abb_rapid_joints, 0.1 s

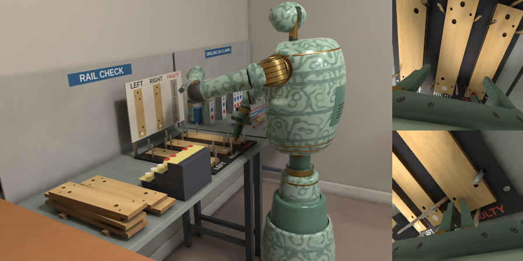R joints 59 35 -92 121 64 -75 138, 348 -34 61, 20 38 -90, -41 -80 -43, 12. L joints 78 19 -75 83 115 -121 103, 504 80 183, 0 0 -100, 1 -100 0, 110. Torso joints 408. Base. Camera -438 1504 623, 54 -79 -29, -84 -54 -6
T_ROB_R: MoveAbsJ [59.4,35.4,-91.5,121.0,63.8,-74.6,138.1], vmax, fine, tool0;
T_ROB_R: g_MoveTo 12.1;
T_ROB_L: MoveAbsJ [78.0,19.0,-74.8,83.2,114.7,-120.8,102.8], vmax, fine, tool0;
T_ROB_L: g_MoveTo 109.7;
Set_torso [408.4];
Set_base [0.0,0.0,0.0];

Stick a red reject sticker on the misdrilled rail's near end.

T_ROB_R: g_MoveTo 14.7;
T_ROB_L: g_MoveTo 110.0;
Set_base [0.0,-0.3,0.0];
